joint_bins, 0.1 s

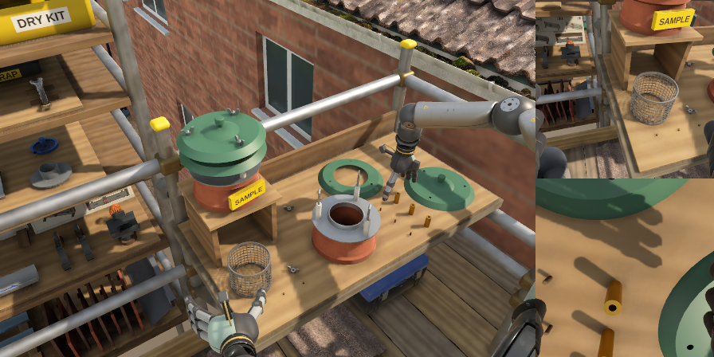R joints 95 32 -129 50 -63 26 -160, 657 -412 75, 0 0 -100, 4 -100 0, 126, tips 0 -75 145, 23 75 146, 0 74 147, -23 74 146. L joints -1 47 37 116 -72 -5 154, 559 402 304, 81 -43 -40, -47 -88 0, 126, tips 0 76 145, 23 -74 147, 0 -74 147, -23 -74 147. Torso joints 739. Base. Camera 106 667 1052, 59 -51 -63, -68 -74 -4

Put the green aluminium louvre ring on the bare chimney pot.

127 126 127 125 128 130 127 255 128 128 128 128 128 128 128 128 128 128 128 128 129 128 126 127 129 128 128 255 128 128 128 128 128 128 128 128 128 128 128 128 128 135 129 128
